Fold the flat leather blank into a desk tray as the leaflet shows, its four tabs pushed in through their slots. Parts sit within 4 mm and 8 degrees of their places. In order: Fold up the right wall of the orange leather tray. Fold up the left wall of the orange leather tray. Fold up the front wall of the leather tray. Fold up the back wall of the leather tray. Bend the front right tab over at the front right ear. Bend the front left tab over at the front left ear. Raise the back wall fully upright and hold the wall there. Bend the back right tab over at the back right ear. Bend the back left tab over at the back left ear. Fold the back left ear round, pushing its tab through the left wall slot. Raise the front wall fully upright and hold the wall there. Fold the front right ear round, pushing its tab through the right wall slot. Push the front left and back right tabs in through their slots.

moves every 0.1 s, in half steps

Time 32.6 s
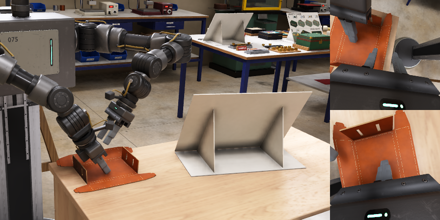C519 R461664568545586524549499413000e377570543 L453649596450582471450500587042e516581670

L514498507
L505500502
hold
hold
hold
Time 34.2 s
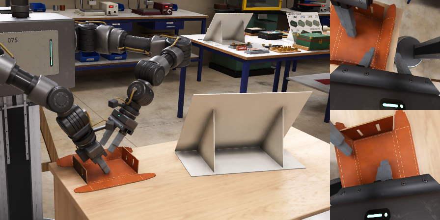C519 R461664568545586525549499413000e377570543 L456658597450582472451500587058e517586671

L507540492500500500492
L509522491500500500492
L507508492
L505496491500500500493
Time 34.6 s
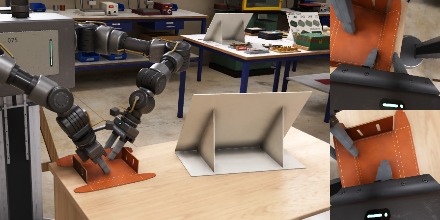C519 R461664568545586525549499413000e377570543 L458663595450582472451499587043e516589670

L503490492
L506488489500500500493
L507488490
L507492490500500500493
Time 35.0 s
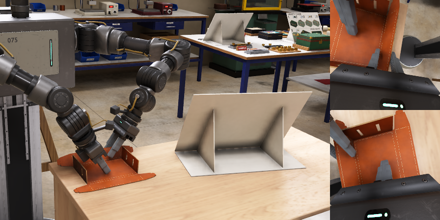C519 R461664568545586525549499413000e377570543 L458661594450582473451499587030e516587669

L507494490
L507496490500500500493
L507496490
L507500490500500500493
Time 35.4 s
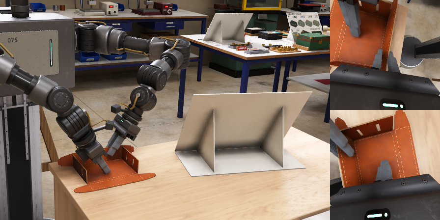C519 R461664568545586525549499413000e377570543 L459659593450582473451499587017e516586668

L505500491
L506502493500500500496
L507502490
L505504496500500500497
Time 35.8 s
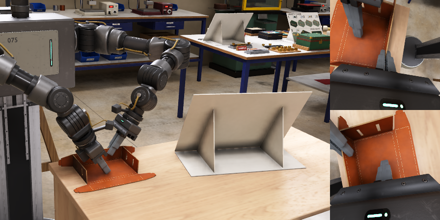C519 R461664568545586525549499413000e377570543 L460659592450582472451500587003e515586668

R499514503 L501504497500498500500
R499496503 L489504501500494500500
R499472503 L472504502501488502500
R500440500 L458504504501482502500
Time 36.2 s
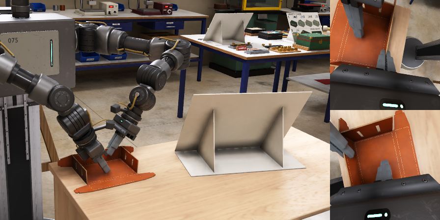C519 R461662569544586525549500413000e377569543 L458659591451582470448501585002e516587668

R505422496499498498500 L451504507501480502500
R521434484497492497500 L451504509501482502500
R545458473494486496500 L459504508502486504500
R568484456491480495500 L476504505502492504500
